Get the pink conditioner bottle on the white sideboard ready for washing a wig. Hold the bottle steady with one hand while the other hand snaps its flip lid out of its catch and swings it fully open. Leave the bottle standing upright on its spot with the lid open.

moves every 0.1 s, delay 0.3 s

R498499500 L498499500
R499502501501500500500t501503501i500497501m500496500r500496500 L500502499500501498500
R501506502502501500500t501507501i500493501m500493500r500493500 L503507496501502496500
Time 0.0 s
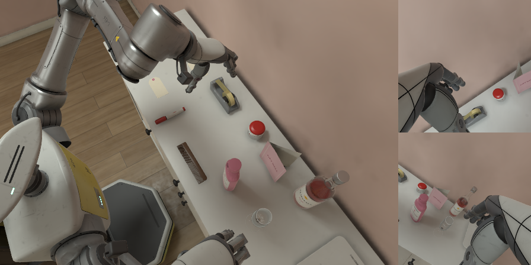C565 R500639255500600500588500548104t509490633i525612635m507613635r489613631e470639174 L507640356500600500412500452104t509510633i525388635m506387635r489387631e425615408

R505513504504502500500t502510500i500490500m500490500r500490500 L507515492502504493500
R508520506506502500500t501509500i500491499m500495500r500495500 L511523487503505488500
R510526508508503500500t500502499i500498499m500495500r500495500 L512528483504507485500
R511528509509503501500t499500500i500501500m500499500 L511528482503508484500
R511528510509504501500t500506501i500497501m500497500r500497500 L509527483502509484500
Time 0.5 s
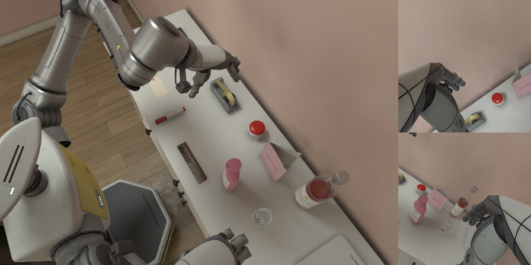C565 R502643256500600504588498547088t510499634i525602636m506604635r489604631e473642173 L509645354507600502411507455104t509510633i525388635m506387635r489387631e426617409

R510528512509504501500t500502500i500498500 L506525484502509483500
R510527513510504501500t500504500i500498500m500499500 L503524485502510483500
R510527513510504501500t500510500i500495500m500497500 L502522485501510483500
R511527514509504501500t500498500i500501500m500499500 L501520486501510484500e509527511
R511526516509505502500i500502500 L499519487500510484500e509530510
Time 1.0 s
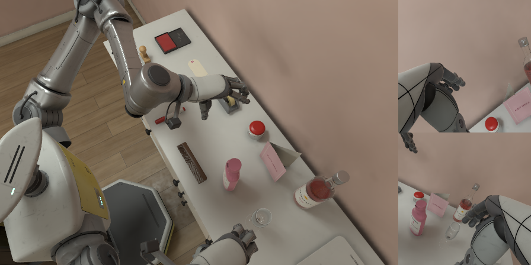C565 R508658262499598520591493540079t511504634i525599636m506600635r489600631e482659172 L516659345537593504412536470104t509510633i525388635m507387635r489387631e431627413

R509525517510505502500m500501500 L497518487500510484500e509533511
R509525518510505502500 L496517488500510484500e509536511
R509524519510505502500 L495516489500510484500e508538510
R509523521510505503500 L494515489500510484500e507540510
R508521522510505503500 L494514490499510484500e505541510
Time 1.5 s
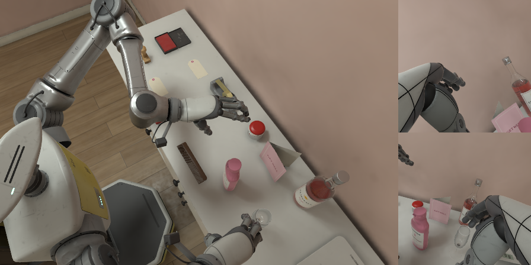C565 R514672271498593537595489531081t511503634i525600636m506599635r489600631e487675172 L517668337562578497422561486104t509510633i525388635m506387635r489387631e435641419

R508520523510505503500 L493513490499510484500e503541510
R508519524510506504500 L492512490499511484500e500542510
R508518525509506504500 L491511490499511484500e498541509
R507516526509506504500 L491511491499511484500e496540509
R505515528509506505500 L490511491499511484500
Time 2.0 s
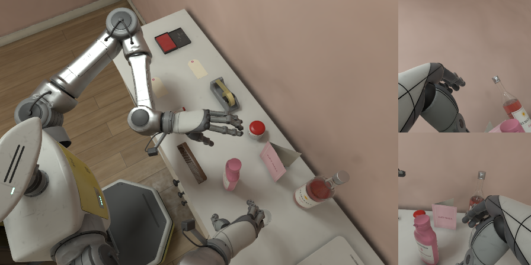C565 R520684282497585553597491521081t511502634i525600636m506600635r489600631e490684174 L515675330580558483441581498104t509510633i525388635m506387635r489387631e439660424

R505513528509505505500 L490510492500510484500
R505511527509505504500 L491509492499510485500
R504508522507505504500 L492507494499509488500e494524503
R502505516505504503500 L494504496500506492500
R500502509503502501500 L496502498500504495500
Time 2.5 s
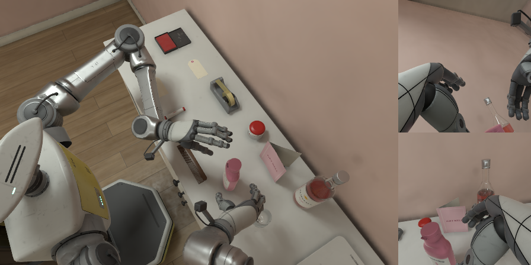C565 R524692297496575566599497510081t511502634i525600636m506600635r489600631e497689180 L510679324588533467467594506104t509510633i525388635m506387635r489387631e437680427

hold
hold
R498499500
hold
hold
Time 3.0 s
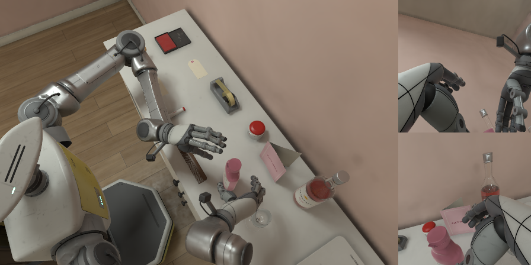C565 R525694303496570571600500505081t511502634i525600636m506600635r489600631e502694186 L508681322588523459478597508104t509510633i525388635m506387635r489387631e435688428

hold
R498498500 L498498501
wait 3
R498503503t500501500i500499500m500498500r500498500 L499499500
R498507506t501504500i500496500m500495500r500495500 L500499499
R498512510m500495500r500495500 L501499498
R498517514t501504500i500496500m500495500r500495500 L502500498
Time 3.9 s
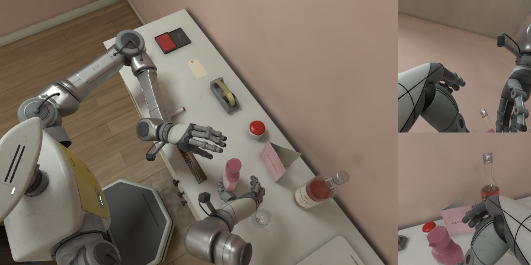C565 R525694303496570571600500505081t511502634i525600636m506600635r489600631e502693186 L508681322588524459478597508104t509510633i525388635m506387635r489387631e435687428

R499521517t501504500i500496500m500495500r500495500 L503500497
R499522517t501504500i500496500m500495500r500495500 L503500497
R498522516t501504500i500496500m500495500r500495500 L503500497
R497520515t501504500i500496500m500495500r500495500 L502500497
R497515512t501504500i500496500m500495500r500495500 L502500496
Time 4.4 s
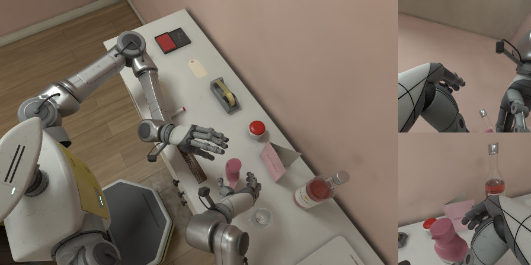C565 R525702309496570571600500505070t511507634i525594636m506593635r489593631e505699191 L509681321588524459478597508104t509510633i525388635m506387635r489387631e436688427

R498510508500500500500t501504500i500496500m500495500r500495500 L503500496
Rt501504500i500495500m500495500r500495500 L503500497500499500500e505498496
R499500501t501504500i500495500m500495500r500495500 L503500497
Rt501504500i500495500m500495500r500495500 L502500496
Rt501504500i500495500m500495500r500495500 L502500497
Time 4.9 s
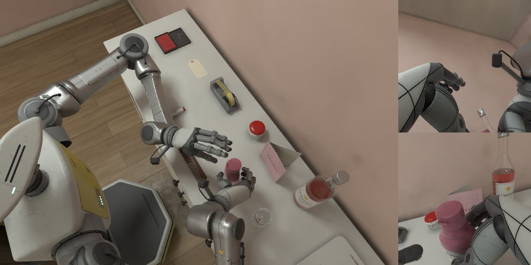C565 R525711315496570571600500506056t512513634i525588636m506584635r489585631e507706197 L512681319588524459478597508104t509510633i525388635m506387635r489387631e439689425

Rt501504500i500494500m500495500r500495500 L503500497
Rt501504500i500494500m500495500r500495500 L503500497
Rt500499500i500494500m501500500r500495500 L503500497
Rt500499500i500494500r500495500 L502499497
Rt501507499i500496499m500497499 L501499498
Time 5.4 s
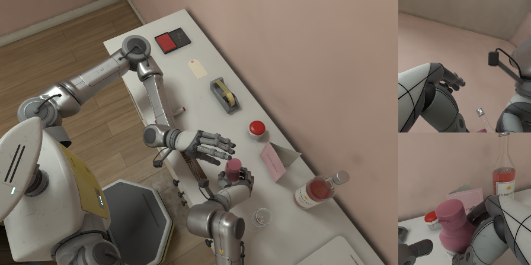C565 R525711316496570571600500505043t513519634i525579636m506577636r489577631e507706197 L514682317588524459477597508104t509510633i525388635m506387635r489387631e441689423

Rt502524495i499491497m499493498 L500499498
Rt504537490i498484495m499489497r500496499
Rt504539488i498481494m500489496r500494498
Rt504538488i498480494m500488496
Rt504538488
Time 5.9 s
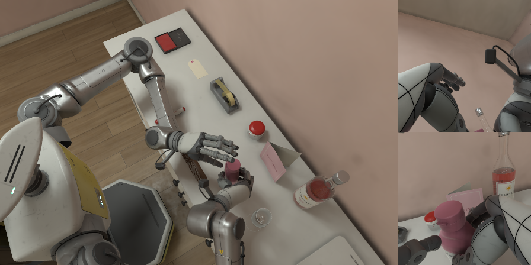C565 R525711316496570571600500505039t514520634i525574635m507575635r489573632e507706197 L516682315588524459477597508104t509510633i525388635m506387635r489387631e442690422

Rt504537488 L499499501
R499500501t504537488 L502499499
R499502501t504538488 L505498497e505498495
R499503500t503537488 L507498496e506498494
R499504500t503537488 L507499497e504497497
Rt503537488 L505499499e503498497
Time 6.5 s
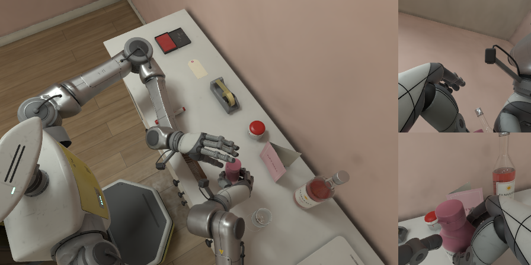C565 R525711316496570571600500506037t514521634i524575635m507575635r489573632e507707197 L516682315588524460477597508104t509510633i525388635m506387635r489387631e443690421

Rt503537488 L503498500e501500499
Rt503537488 L502495500e501499499
Rt503537488 L502493500e501498499
Rt503537488i498479494 L502491500e501494500
Rt503537488 L502490501t500497501
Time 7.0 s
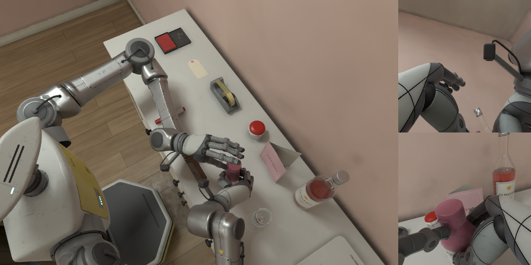C565 R525712316496570572600500505037t514522634i524575635m507575635r489573631e507707197 L519682314588524460477597508104t509511633i525388635m506387635r489387631e445688419

Rt503537488 L502488501t501495502
Rt503536488m499487496 L503486501
Rt503536488 L505484501t501490503
Rt503536489i499478493 L508485501t501492503e501489500
Rt503537488 L513486501t500498501e504488497
